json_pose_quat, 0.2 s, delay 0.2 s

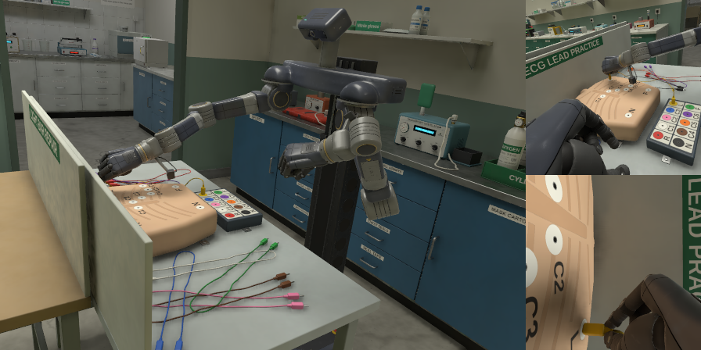R 774 -126 122, 56 -52 -65, 77 60 18, 0, tips 11 41 123, 16 54 126, 7 45 63, -10 42 56, -22 41 51. L 413 323 258, -18 -50 -85, -75 63 -21, 11, tips 15 -28 124, 15 -65 125, 6 -44 74, -10 -40 66, -21 -39 60. Base. Camera 1072 1078 590, -57 -76 -33, -82 57 10
{"right": {"position": [0.774, -0.126, 0.122], "rotation": [0.405, 0.432, 0.799, -0.103], "gripper": 0.000, "thumb": [0.011, 0.041, 0.123], "index": [0.016, 0.054, 0.126], "middle": [0.007, 0.045, 0.063], "ring": [-0.010, 0.042, 0.056], "little": [-0.022, 0.041, 0.051]}, "left": {"position": [0.413, 0.323, 0.258], "rotation": [0.191, 0.383, -0.881, 0.201], "gripper": 0.011, "thumb": [0.015, -0.028, 0.124], "index": [0.015, -0.065, 0.125], "middle": [0.006, -0.044, 0.074], "ring": [-0.010, -0.040, 0.066], "little": [-0.021, -0.039, 0.060]}, "base": [0.000, 0.000, 0.000]}

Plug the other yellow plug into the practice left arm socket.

{"right": {"position": [0.773, -0.127, 0.119], "rotation": [0.395, 0.435, 0.802, -0.107], "thumb": [0.016, 0.051, 0.118], "index": [0.019, 0.039, 0.119], "middle": [0.007, 0.044, 0.068], "ring": [-0.010, 0.043, 0.059], "little": [-0.022, 0.040, 0.052]}, "left": {"position": [0.414, 0.323, 0.258], "rotation": [0.191, 0.383, -0.881, 0.200], "middle": [0.006, -0.043, 0.074], "ring": [-0.010, -0.041, 0.066]}}
